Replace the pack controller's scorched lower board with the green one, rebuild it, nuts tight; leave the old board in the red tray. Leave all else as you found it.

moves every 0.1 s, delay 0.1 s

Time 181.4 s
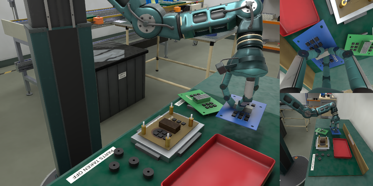C527 R575579397499600501506499600013t500485652i512507652m486508652e513527431

R506533500499497499500m517488489
R500530500500497499500m517488489
R500522500m517488489
R500515499500499499500m517488489
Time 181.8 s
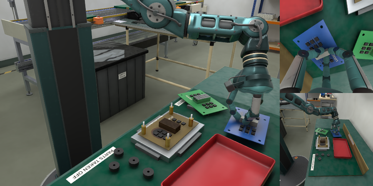C527 R580591398499600500502500600013t500485652i512507652m486508652e518521431

R500509499t500511495i488493493m513491492
R500505500t500504499i496497498m505497498
Rt500499500i501500500m499500500
Rt500499500
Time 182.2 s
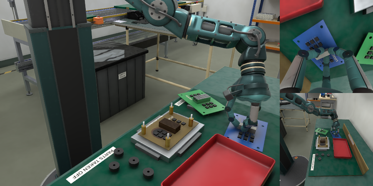C527 R580596398500600500501500600014t500485652i512507652m486508652e519519430

R500500500t500501499i499499499m501499499
Rt500501499i499500499m501500499
Rt500497499i503501499m498501499
Rt500492500i508504500m494504500
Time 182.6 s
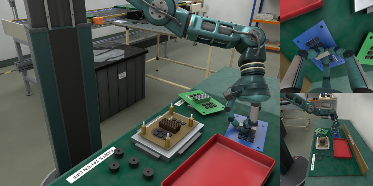C527 R580597398500600500501500600017t500483652i514508652m484509652e519519430

Rt500491500i508505500m493504500
Rt500496501i505503501m496502501
hold
hold
